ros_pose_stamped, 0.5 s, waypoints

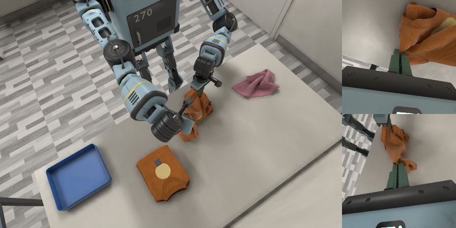R 597 -158 285, -29 48 -82, 86 52 0, 2. L 441 45 85, 1 -1 -100, 22 -98 1, 3. Base. Camera 867 -329 999, -40 17 -90, 52 85 -7
right_pose: {position: {x: 0.5968, y: -0.1577, z: 0.2853}, orientation: {x: -0.470, y: -0.832, z: -0.145, w: 0.258}}
right_gripper: {position: 0.0017}
left_pose: {position: {x: 0.4406, y: 0.0453, z: 0.0849}, orientation: {x: 0.994, y: 0.110, z: 0.003, w: 0.004}}
left_gripper: {position: 0.0028}
base: {forward: 0.0000, left: 0.0000, turn_left: 0.000}

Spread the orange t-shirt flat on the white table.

right_pose: {position: {x: 0.5968, y: -0.1580, z: 0.2844}, orientation: {x: -0.470, y: -0.831, z: -0.146, w: 0.259}}
right_gripper: {position: 0.0009}
left_pose: {position: {x: 0.4559, y: 0.0523, z: 0.1598}, orientation: {x: 1.000, y: -0.028, z: 0.002, w: 0.005}}
left_gripper: {position: 0.0000}
